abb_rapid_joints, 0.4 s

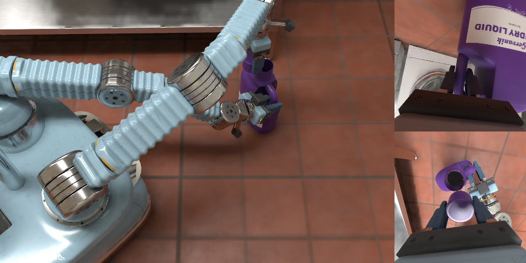R joints 7 59 26 55 -43 77 -132, 673 -185 329, -1 0 -100, -45 -89 0, 57. L joints -40 104 -11 35 -102 30 115, 703 -266 162, 87 -17 -46, 20 98 0, 26. Torso joints 26. Camera 5 -682 1341, 33 38 -86, 72 -70 -3
T_ROB_R: MoveAbsJ [6.9,58.6,26.3,55.1,-43.5,77.4,-131.9], vmax, fine, tool0;
T_ROB_R: g_MoveTo 57.3;
T_ROB_L: MoveAbsJ [-40.5,104.5,-11.0,34.7,-101.8,30.2,115.0], vmax, fine, tool0;
T_ROB_L: g_MoveTo 26.4;
Set_torso [25.9];

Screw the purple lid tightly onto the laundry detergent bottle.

T_ROB_R: MoveAbsJ [6.7,59.4,26.6,53.9,-43.8,77.3,-134.1], vmax, fine, tool0;
T_ROB_R: g_MoveTo 47.6;
T_ROB_L: MoveAbsJ [-40.5,104.6,-11.0,34.6,-101.8,30.2,115.0], vmax, fine, tool0;
T_ROB_L: g_MoveTo 0.0;
